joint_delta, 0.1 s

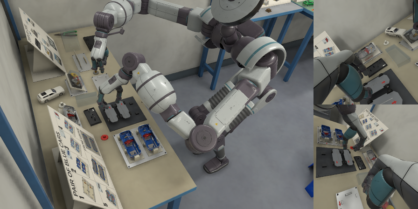R joints 124 61 -79 106 93 -63 -1, 760 -240 142, -1 0 -100, 70 71 -1, 0, tips 30 55 100, 26 60 154, 8 55 93. L joints 102 22 -56 106 38 -103 60, 783 -21 105, -2 0 -100, -100 -1 2, 39, tips 21 -28 153, 30 -87 154, 6 -87 154. Torso joints 289. Base. Camera 1028 878 998, -35 -62 -70, -90 44 5

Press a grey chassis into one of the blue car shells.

R501500500501500500501500t501500501i500499501m500500500 L489494486490481522506501t500500500m500499500 B500500500
